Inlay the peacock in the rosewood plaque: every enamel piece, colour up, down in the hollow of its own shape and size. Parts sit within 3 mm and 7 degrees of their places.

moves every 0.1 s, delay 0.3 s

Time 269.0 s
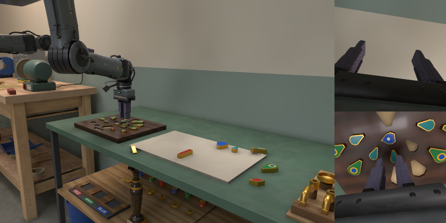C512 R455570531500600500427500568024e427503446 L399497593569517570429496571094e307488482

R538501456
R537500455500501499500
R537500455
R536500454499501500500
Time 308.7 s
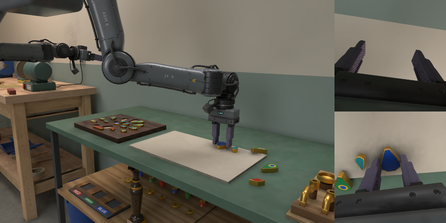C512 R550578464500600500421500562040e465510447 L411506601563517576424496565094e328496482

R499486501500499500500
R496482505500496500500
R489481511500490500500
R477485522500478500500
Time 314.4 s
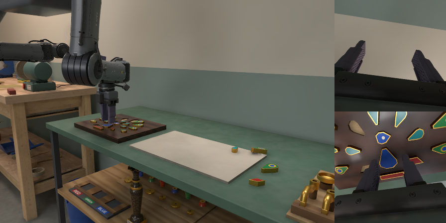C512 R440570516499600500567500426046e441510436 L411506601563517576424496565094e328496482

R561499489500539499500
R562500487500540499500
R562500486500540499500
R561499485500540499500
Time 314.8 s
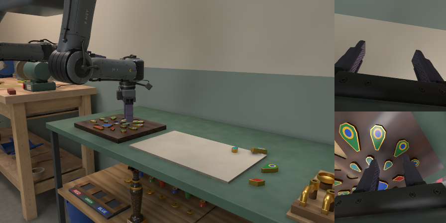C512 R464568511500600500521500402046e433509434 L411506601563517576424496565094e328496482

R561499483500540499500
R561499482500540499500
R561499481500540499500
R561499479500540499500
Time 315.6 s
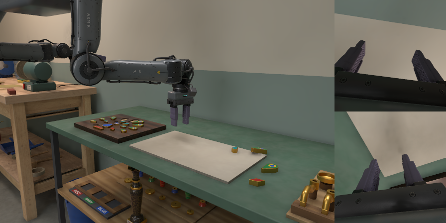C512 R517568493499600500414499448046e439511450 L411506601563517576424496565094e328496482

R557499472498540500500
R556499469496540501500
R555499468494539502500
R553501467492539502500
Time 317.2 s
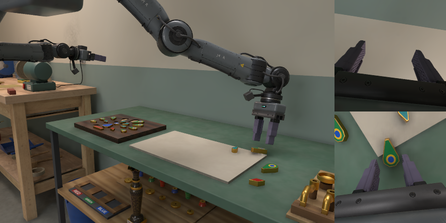C512 R581572454483597482455508589046e506489452 L411506601563517576424496565094e328496482

R498512498500500499500
R499510499
R499507499
hold
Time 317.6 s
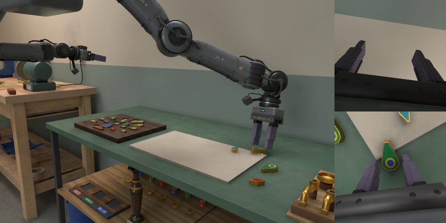C512 R580576453484597483454508588046e506489452 L411506601563517576424496565094e328496482

hold
hold
hold
R500500500500499500460
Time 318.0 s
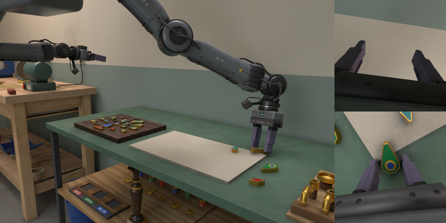C512 R580578453484597483454508588046e506488452 L411506601563517576424496565094e328496482

R500500500500499500460
R500500500500500500460
hold
R500500500
R500500500500500500460
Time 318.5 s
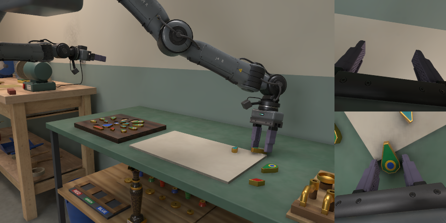C512 R580578453484597483453508588046e506488452 L411506601563517576424496565094e328496482

hold
hold
R500496500
R500490500
R498484502502500499500
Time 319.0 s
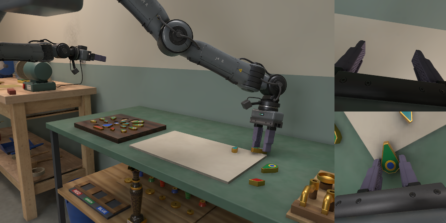C512 R580578453484597483454508588035e506488452 L411506601563517576424496565094e328496482

R495479505503500498500
R484481514504499497500
R470486525505497496500
R457492533505496496500
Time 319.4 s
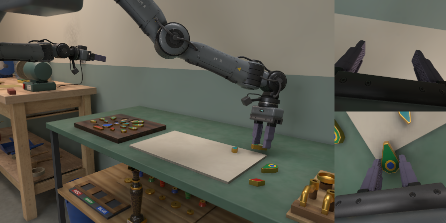C512 R580574453485598484454507588035e503492451 L411506601563517576424496565094e328496482

R451497537506496496500
R451500539506496496500
R451500540506496496500
R451500540505496496500
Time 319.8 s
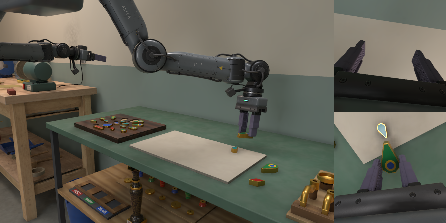C512 R568567463492599490451504587035e484503451 L411506601563517576424496564094e328496482

R450500539503496497500
R449500538501496499500
R449500538501495500500
R450500538501495500500
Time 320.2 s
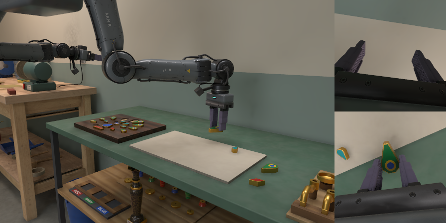C512 R546567481499600499446501584035e461510452 L411506601563517576424496564094e328496482

R450500539500496501500
R450500538500496501500
R450500538500496500500
R449500538500495500500
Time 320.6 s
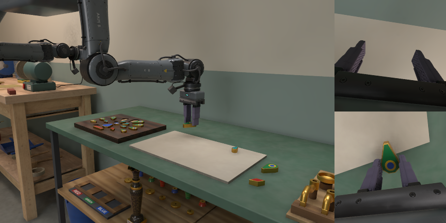C512 R523568499501600500440501580035e448511447 L411506601563517576424496564094e328496482

R450500538500495500500
R450500538500496501500
R450501538500496501500
R452502537501496500500
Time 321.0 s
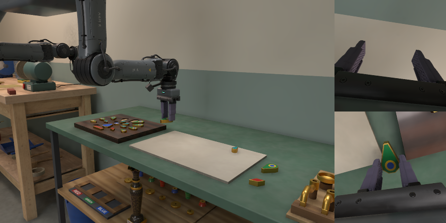C512 R500568516501600500435501576035e447511443 L411506601563517576424496564094e328496482

R455503535501496500500
R462503530500497500500
R472502523500497500500
R482502514
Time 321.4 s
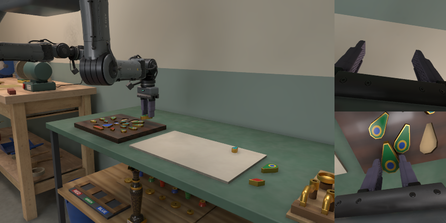C512 R475568535501600500429500571035e450511450 L411506601563517576424496564094e328496482

R491502507
R496501503
hold
hold
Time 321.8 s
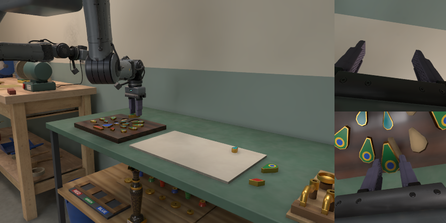C512 R464570544501600500427500569035e450511455 L411506601563517576424496564094e328496482

hold
hold
R501502501
R502506501500499500500
R501507501
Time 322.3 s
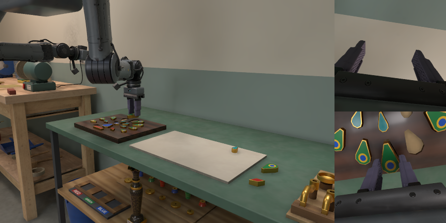C512 R463570545501600500427500569035e450511456 L411506601563517576424496565094e328496482

R500508500
R500508500
R500506500
R500504500
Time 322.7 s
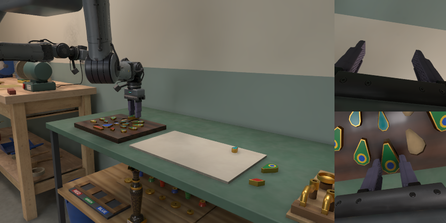C512 R464572545501600500427500568035e450511456 L411506601563517576424496565094e328496482

R500504500
hold
hold
R501501500501500500510
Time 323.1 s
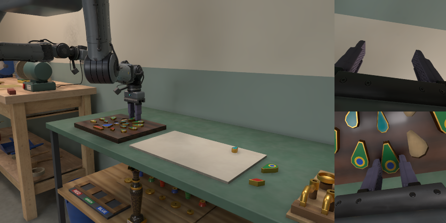C512 R464575545501600500427500568035e449511456 L411506601563517576424496565094e328496482

R501501500500500500507
hold
hold
R500500500
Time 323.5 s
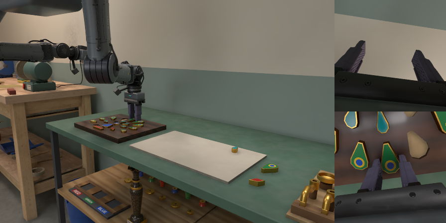C512 R464576545500600501427500568035e449511456 L411506601563517576424496565094e328496482

R499495500
R500489500
R504486497
R510485492500501500500
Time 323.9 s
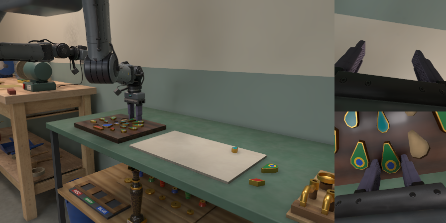C512 R464576545501600500427500568042e449511457 L411506601563517576424496565094e328496482

R523487482500502500500
R535490472500503500500
R542495465500503500500
R545499462499504500500
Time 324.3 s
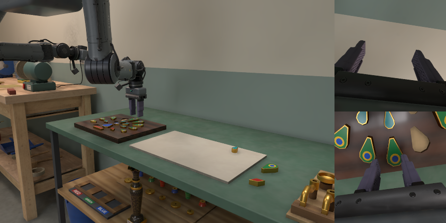C512 R467570543501600501427500569042e450511454 L411506601563517576424496565094e328496482

R545501461499504500500
R545500461500504500500
R545500460500504500500
R545500459499504500500
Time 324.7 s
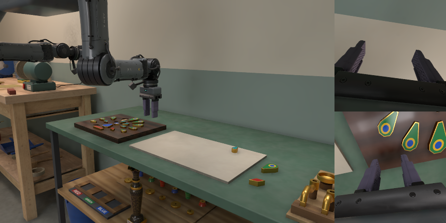C512 R486568526500600500431500573042e448511445 L411506601563517576424496565094e328496482

R544500458499504499500
R543500458500504499500
R542500458500504500500
R543500458500504500500
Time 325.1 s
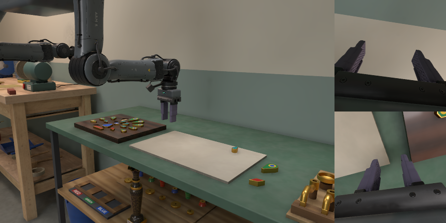C512 R508568505500600500436500577042e443511442 L411506601563517576424496565094e328496482

R543500457500504499500
R542499456499504499500
R541499455499504500500
R541499455500504500500
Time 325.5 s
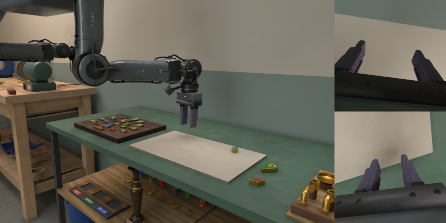C512 R524568488500600501441499580042e443511446 L411506601563517576424496565094e328496482

R540500455500504499500
R539500454499504499500
R538499453499504500500
R538499452500504500500
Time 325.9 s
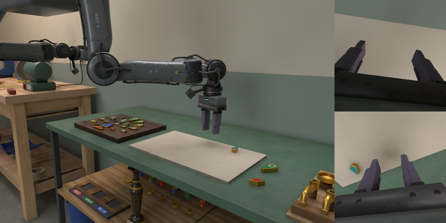C512 R542568468500600501446499584042e452511450 L411506601563517576424496565094e328496482

R538501452500504500500
R536503453500504500500
R533505455499503500500
R529507459499503500500
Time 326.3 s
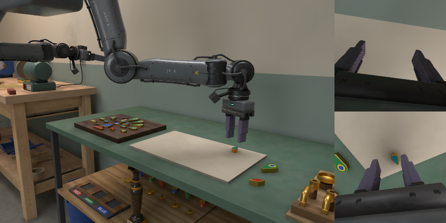C512 R559568446500600501451499587042e466509449 L411506601563517576424496565094e328496482

R523508467500503500500
R517508476500502500500
R510507486
R504504494
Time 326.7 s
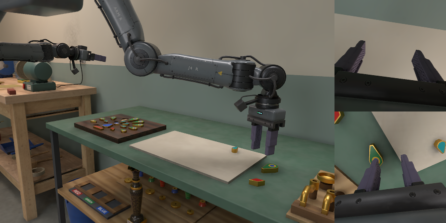C512 R573570427499600501456499590042e483503443 L411506601563517576424496565094e328496482

R501502498
hold
R500500500
hold
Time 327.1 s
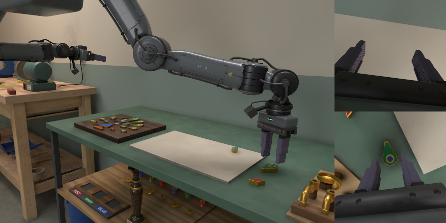C512 R576573421499600501456499590042e490499440 L411506601563517576424496565094e328496482

hold
hold
R499504500
R499508500500500499500
R499512500
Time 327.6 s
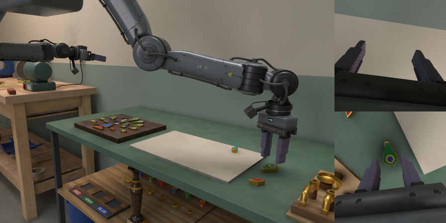C512 R576573421499600500456499590042e490499439 L411506601563517576424496565094e328496482

R499513500
R501510500
R501506500
R500503500
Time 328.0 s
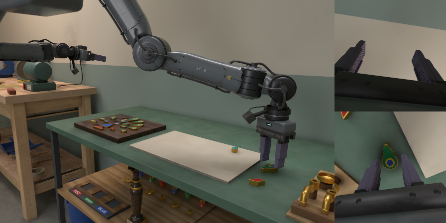C512 R576577421499600500456499590042e490500439 L411506601563517576424496565094e328496482

hold
hold
hold
R500500500500500500460
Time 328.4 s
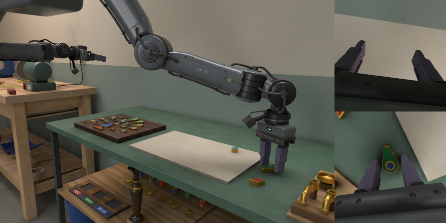C512 R576580421500600500456499590042e491499439 L411506601563517576424496565094e328496482

R500500500500500500460
R500500500500500500460
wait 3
R500500500500500500466
hold
R500498500
R500492500
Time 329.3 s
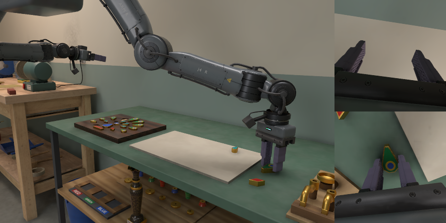C512 R576580421500600500456500590032e491499439 L411506601563517576424496565094e328496482

R500485500
R498480504
R493477510499499500500
R484481524500496500500
